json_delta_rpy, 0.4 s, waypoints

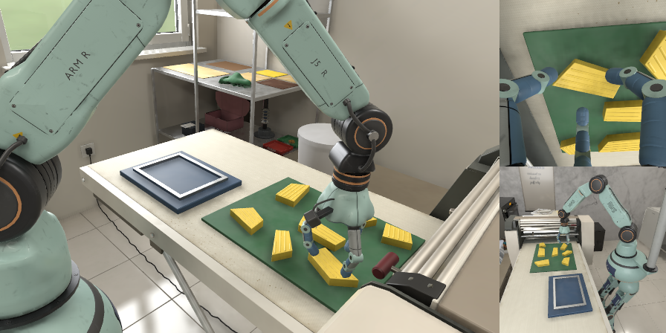R 373 -314 62, 0 1 -100, 65 76 0, 64, tips 0 -42 146, 34 19 146, -34 19 146. Base. Camera -151 -505 495, 71 55 -44, 62 -78 4

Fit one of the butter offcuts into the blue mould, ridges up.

{"arm": {"position": {"x": -0.2, "y": 0.4, "z": -5.9}, "rotation": {"roll": -0.1, "pitch": -0.2, "yaw": 0.1}, "grip": 0.48, "thumb": {"thumb_x": 0.0, "thumb_y": 0.1, "thumb_z": -0.2}, "index": {"index_x": 2.8, "index_y": 1.9, "index_z": 0.8}, "middle": {"middle_x": -2.8, "middle_y": 1.9, "middle_z": 0.8}}, "base": {"forward": -0.1, "left": 0.0, "turn_left": 0.0}}
